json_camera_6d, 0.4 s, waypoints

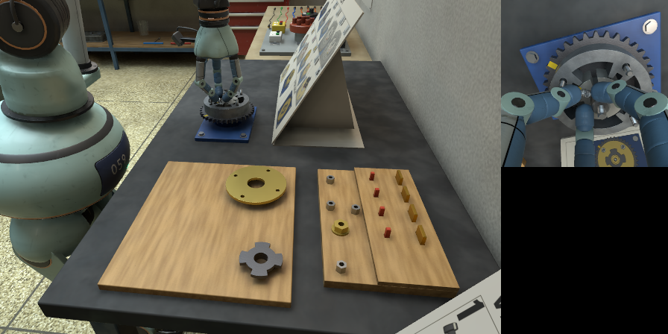R -69 -161 778, 2 83 56, 78 -36 50, 12, tips 0 -12 145, 14 8 147, -12 7 147. Base. Camera 1246, -3 -82 -57
{"arm": {"position": [-0.069, -0.161, 0.778], "rotation": [-0.622, -0.430, 0.655, 0.783, -0.363, 0.505], "gripper": 0.012, "thumb": [0.000, -0.012, 0.145], "index": [0.014, 0.008, 0.147], "middle": [-0.012, 0.007, 0.147]}, "base": [0.000, 0.000, 0.000]}

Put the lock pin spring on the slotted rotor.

{"arm": {"position": [-0.068, -0.165, 0.772], "rotation": [-0.682, -0.399, 0.613, 0.731, -0.396, 0.556], "gripper": 0.017, "thumb": [0.000, -0.020, 0.148], "index": [0.012, 0.008, 0.147], "middle": [-0.012, 0.008, 0.147]}, "base": [0.000, 0.000, 0.000]}
